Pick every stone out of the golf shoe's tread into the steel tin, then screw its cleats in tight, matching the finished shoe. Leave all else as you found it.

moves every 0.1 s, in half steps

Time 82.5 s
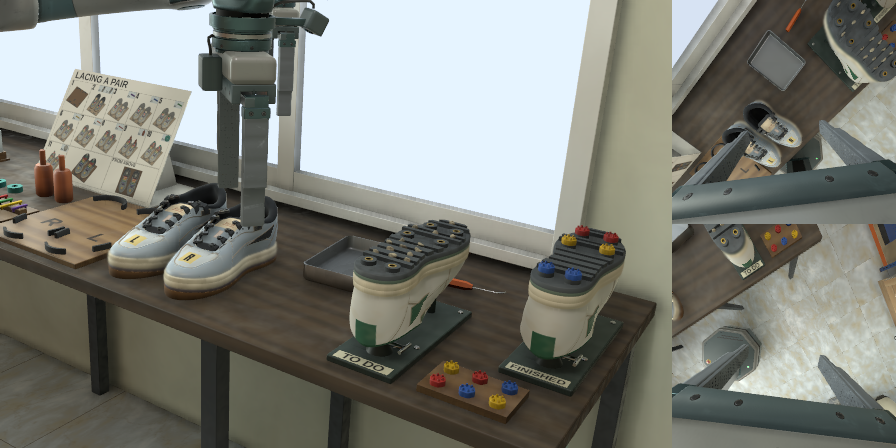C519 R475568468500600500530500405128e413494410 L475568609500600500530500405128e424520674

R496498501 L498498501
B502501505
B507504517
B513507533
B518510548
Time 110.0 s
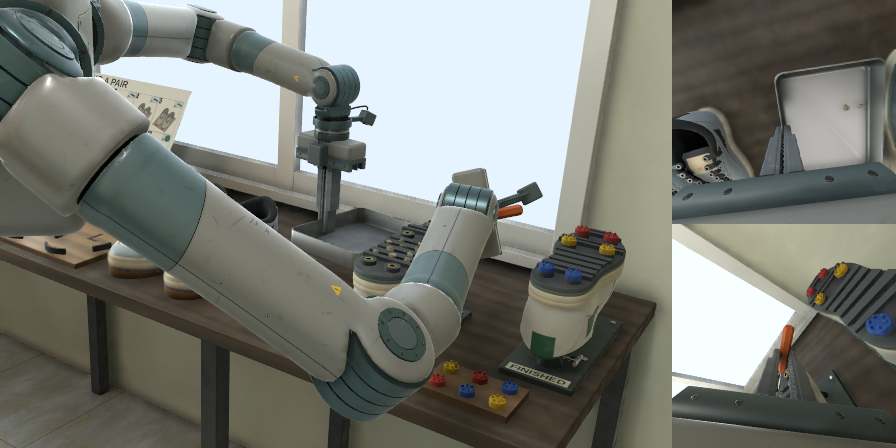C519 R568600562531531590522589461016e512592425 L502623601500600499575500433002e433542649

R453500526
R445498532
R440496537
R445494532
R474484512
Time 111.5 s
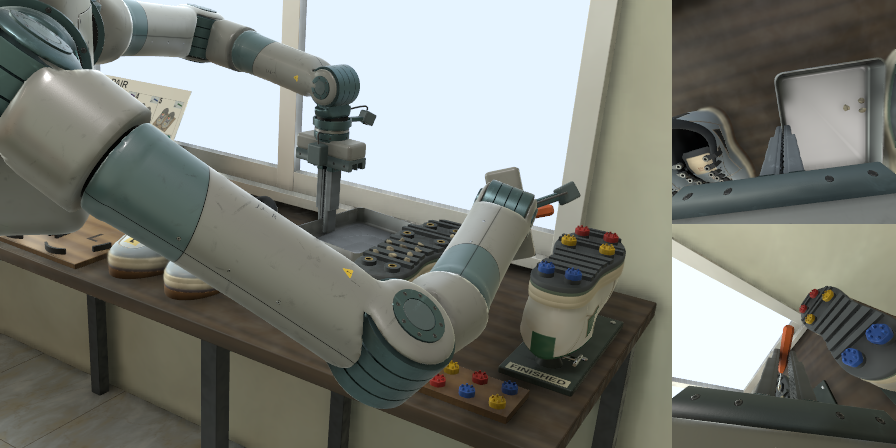C519 R578597555530531590522589461016e515586421 L502623601500600499575500433002e433542649

R496516499
R491508502
R484502506
R479498509
R477496511
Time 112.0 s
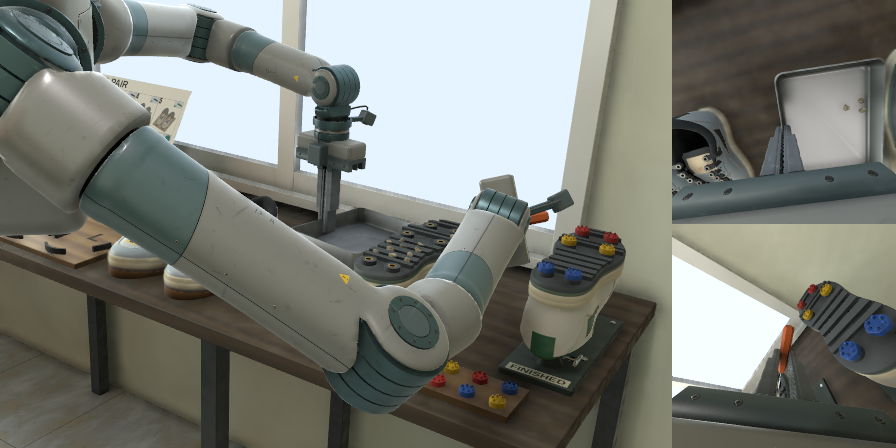C519 R576600556531531590522589461016e514588422 L502623601500600499575500433002e433542649

R474496512
R467496517
R460498521
R452498528
R447498531
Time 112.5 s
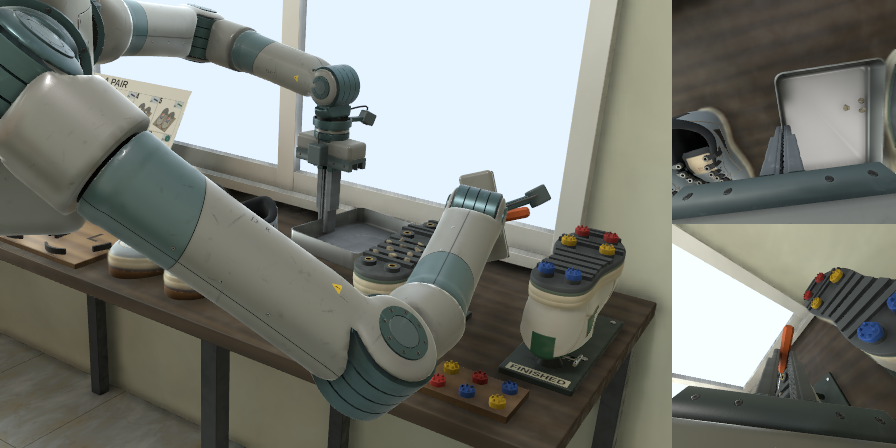C519 R569600561530532590522589461016e512592425 L502623601500600499575500433002e433542649

R447496531
R448498529
R447496531
R447498531
R452496530
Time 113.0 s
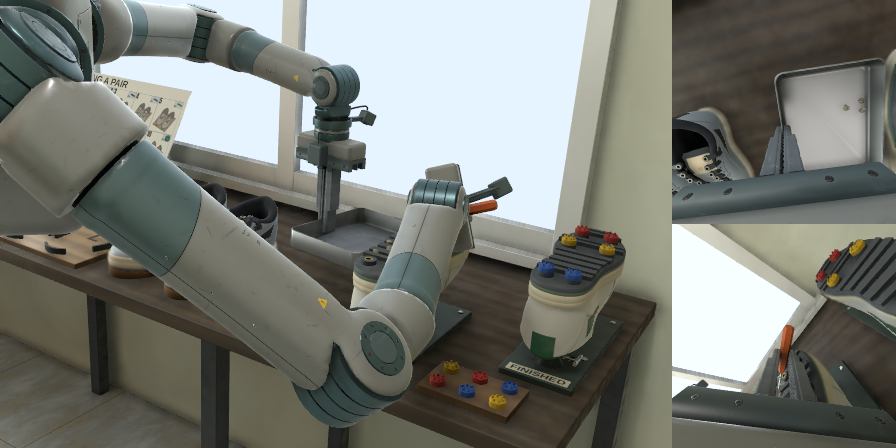C519 R557600569530531590522589461016e507599431 L502623601500600499575500433002e433542649

R467498519
hold
hold
hold
hold
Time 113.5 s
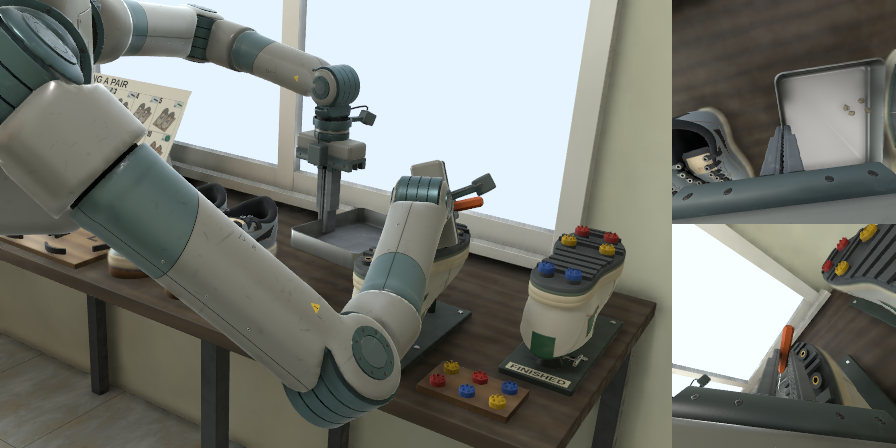C519 R554600571530531590522589461016e505601433 L502623601500600499575500433002e433542649

hold
R498484493 L491496487500498498500
R499470485 L479498474500496498500
R502468466 L461498449500494498500
R502476447 L446498427500492500500
